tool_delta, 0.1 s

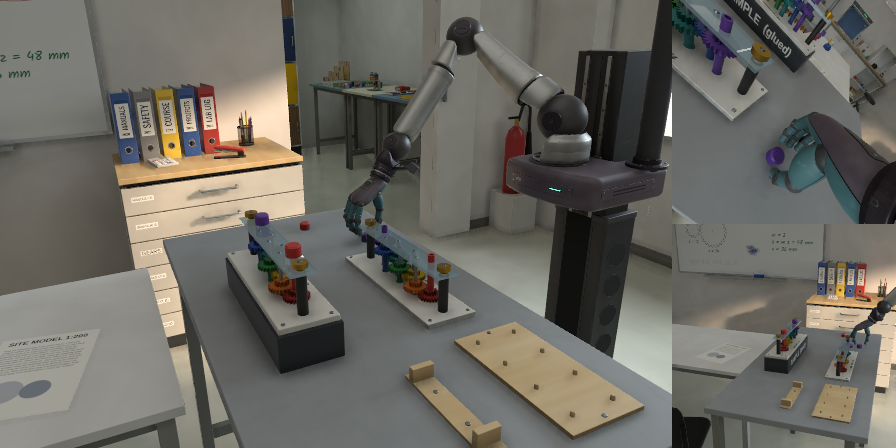R 67 497 1347, 0 100 0, -83 0 -56, 42, tips 14 19 124, 21 75 126, 4 75 125, -13 76 122, -28 78 109. Base. Camera 532, -1 34 94, 100 4 0

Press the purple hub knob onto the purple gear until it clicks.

R502502515500500500482t501512500i500488500m500488500r500487500l500489500 B500500500
